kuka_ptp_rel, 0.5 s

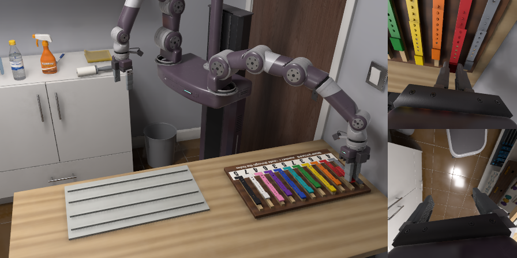R joints 3 -8 36 123 0 29 -3, 307 -202 179, 1 -1 -100, 0 100 -1, 94. L joints 104 67 12 43 8 50 -41, -61 768 62, 6 17 -98, -93 38 0, 19. Torso joints 717. Base. Camera 1137 1221 950, -57 -63 -53, -76 65 3

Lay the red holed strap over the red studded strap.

L: PTP_REL {A1 0.11, A2 0.53, A3 0.50, A4 -0.01, A5 0.58, A6 -1.30, A7 -0.59}
L: GRIP(0.1)
